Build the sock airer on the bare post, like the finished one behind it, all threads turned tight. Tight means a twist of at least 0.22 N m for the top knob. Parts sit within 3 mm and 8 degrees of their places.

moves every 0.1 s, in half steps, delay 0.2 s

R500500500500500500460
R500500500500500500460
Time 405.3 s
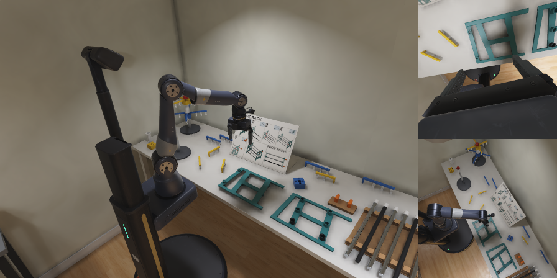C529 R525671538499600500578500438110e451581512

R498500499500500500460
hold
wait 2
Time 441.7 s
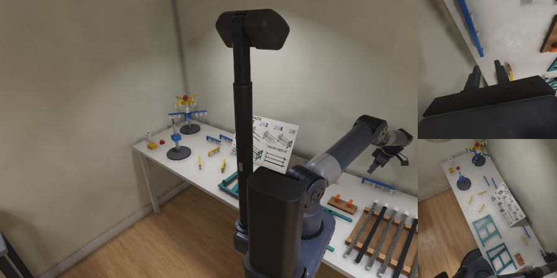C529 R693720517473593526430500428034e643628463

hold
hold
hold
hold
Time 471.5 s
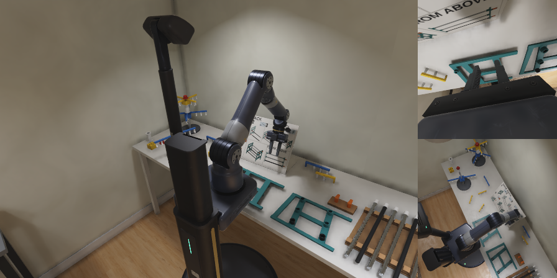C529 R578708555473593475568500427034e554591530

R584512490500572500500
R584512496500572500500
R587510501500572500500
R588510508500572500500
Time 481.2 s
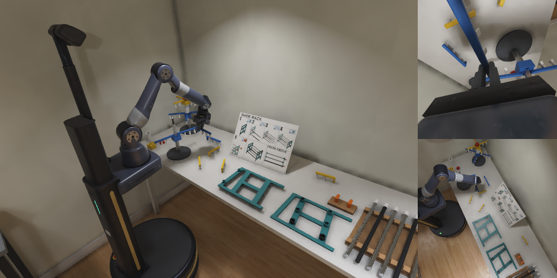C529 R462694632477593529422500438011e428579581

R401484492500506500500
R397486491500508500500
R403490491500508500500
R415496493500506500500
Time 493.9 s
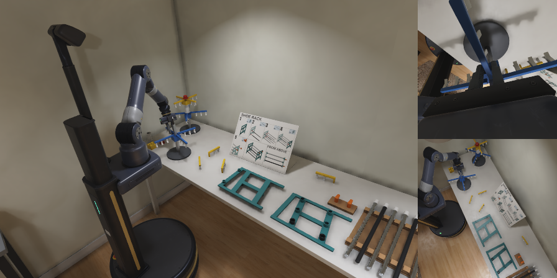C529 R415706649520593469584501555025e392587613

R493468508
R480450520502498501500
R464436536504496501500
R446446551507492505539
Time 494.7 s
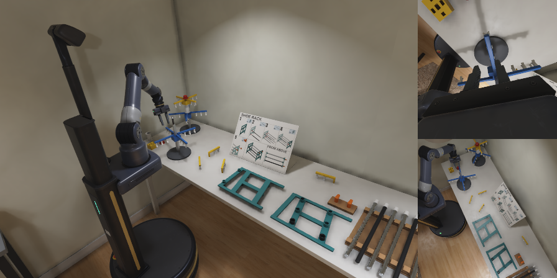C529 R399693664518596477579500561044e383584612

R418516562515486512500
R421522561513486511500
R423528562511488510500
R421532561511488512500
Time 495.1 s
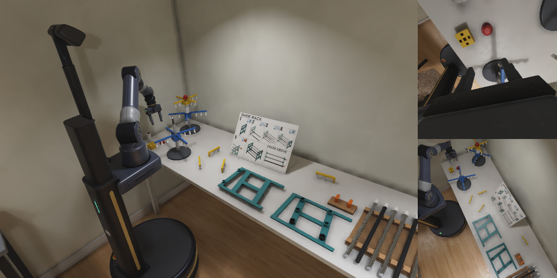C529 R380697679511599488572500569064e376589617

R422536557512486513500
R427544555511488512500
R436554549509490510500
R453558536508492507500
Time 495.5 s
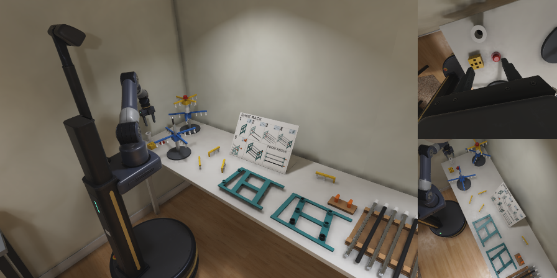C529 R363705692504600496565500576064e369600624

R475552517
R492534504503498503500
R500514500
hold
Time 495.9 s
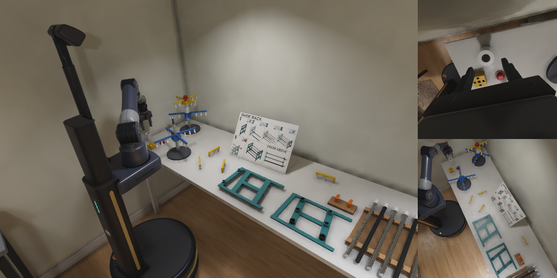C529 R357716698500600500562500578064e366609629

R501498498
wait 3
R497522497
R495544496498500499500
R495552496
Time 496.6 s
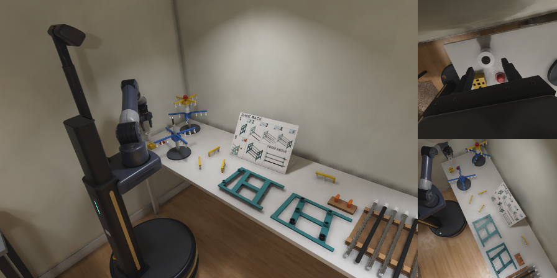C529 R357717698500600501562500578064e366611629

R499544497
R501526496
hold
hold
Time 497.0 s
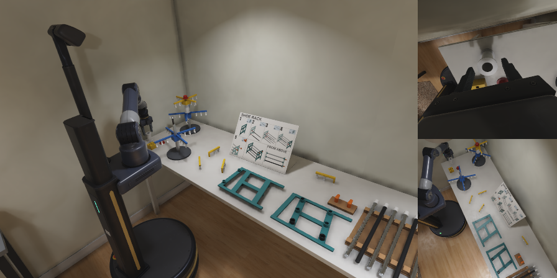C529 R356728698500600499562500578064e365617632

R499496497500500500460
R499498497500500500460
R501498498500500500460
R501498498500500500460
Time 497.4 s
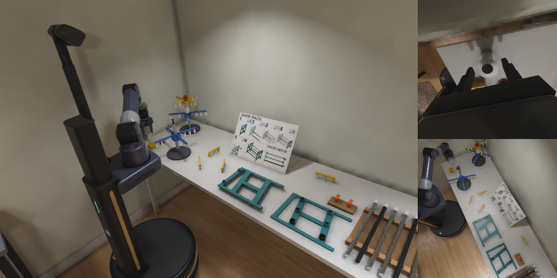C529 R356728698500600499562500578055e365617632

R501498498500500500460
R501498498500500500490
R501498498502500501490
R501498498502500501490
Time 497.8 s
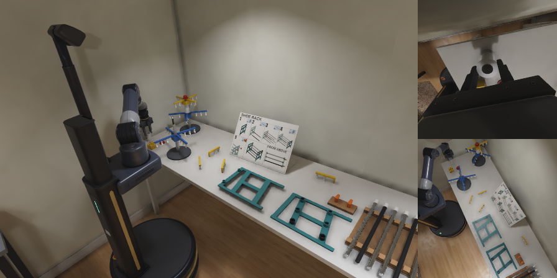C529 R356728698500600499562501578044e365617632

hold
hold
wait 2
R501474498
R501448496
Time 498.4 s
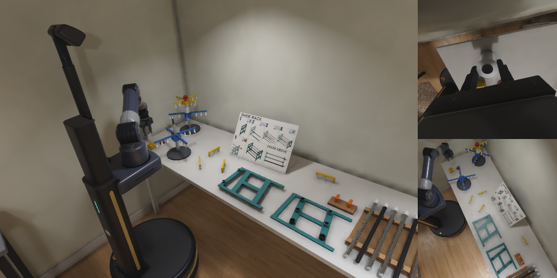C529 R356728698500600500562500578044e366617632

R508422490
R519408483
R535406468500496500500
R550418454
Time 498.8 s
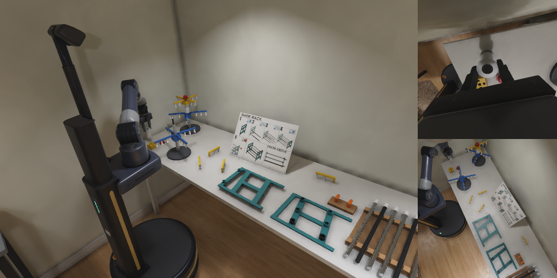C529 R358713696500600500562500579044e367606627

R562426446498496499500
R565430442498494499500
R566434441498494499500
R566434441500494500500
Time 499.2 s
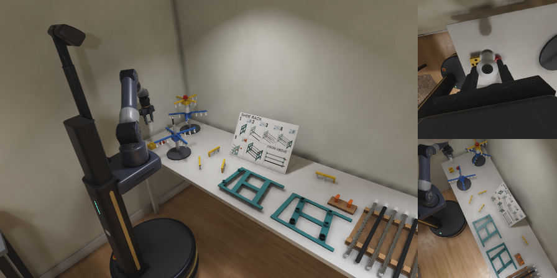C529 R370696685500600500559500581044e374589616

R566434441500494500500
R566436441498494499500
R565436442498494499500
R565436442500494500500
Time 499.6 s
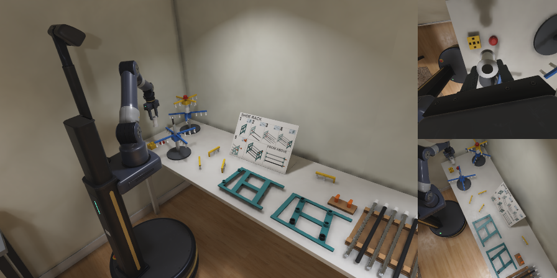C529 R384682672500600500555500583044e381575603

R566434441500494500500
R566434441498494499500
R565436442
R565434442498496499500
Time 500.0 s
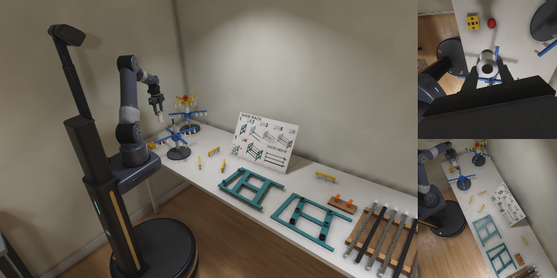C529 R398668660499600500551501586044e386566588

R566434441500494500500
R566436441501494498500
R565438442499494497500
R559446447498494499500
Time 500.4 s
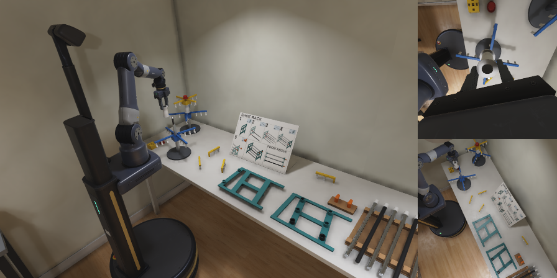C529 R412654647499600500548500588044e388561574

R543480462
R522514480
R508518494
hold
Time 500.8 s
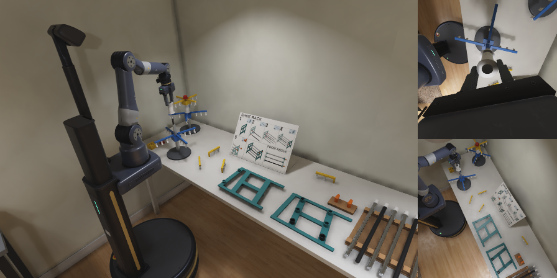C529 R422649639499600499545501589044e389559568

hold
R499498497
hold
hold
hold
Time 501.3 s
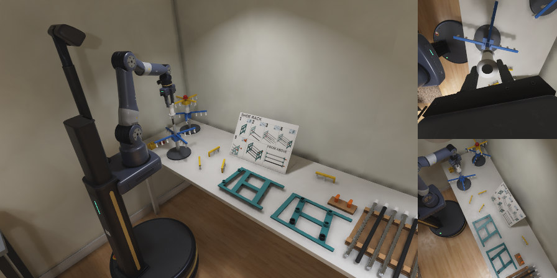C529 R422650639500600499545501589044e389559568

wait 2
R500516500
R498534499
R498550499502498501500
R500556500
R501554498
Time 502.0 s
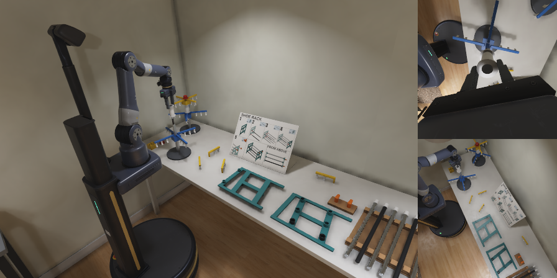C529 R422655639500600499545501589044e390560570

R501546498
R501536498
R501530498
R500530500
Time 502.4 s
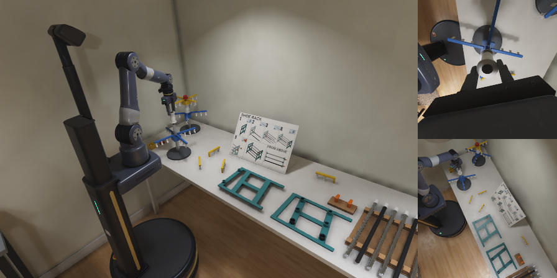C529 R422667639499600500545501589044e392562575

R500536500
R501548498
R501558498
R501552498
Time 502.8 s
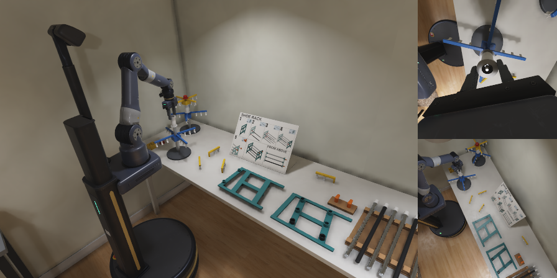C529 R421674639499600500545500589044e394564580

R500540500
R500528500
R501522498
R501512498
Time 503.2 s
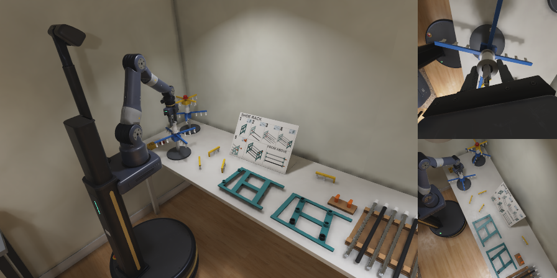C529 R421685639499600500545501589044e397567585

hold
hold
R501504498500500500513
hold
hold
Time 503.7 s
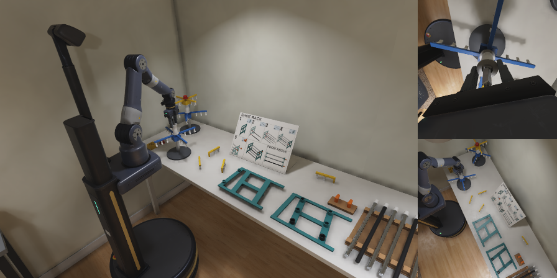C529 R421687639499600500545500589044e397567586

hold
R501486498
R501462498
R492440504502496501500
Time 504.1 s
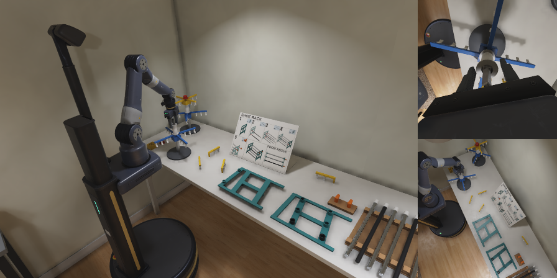C529 R422687639499600500545501589057e397567586

R478428515502484505500
R460458530503470510511
R442516545504456514500
R430560554503450516500
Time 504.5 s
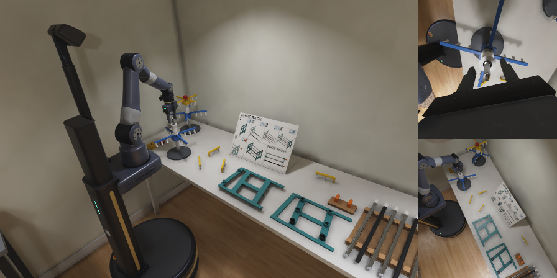C529 R418675642497600501537500593057e393564581

R427572555502448518500
R430570554502448518500
R431570552500446519500
R429570551498446518500
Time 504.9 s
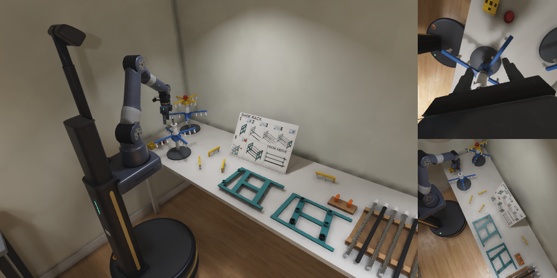C529 R403687653485599499500501600068e394573597

R431568550498448518500
R432566548496450518500
R432568548492448516500
R434570542493450514500
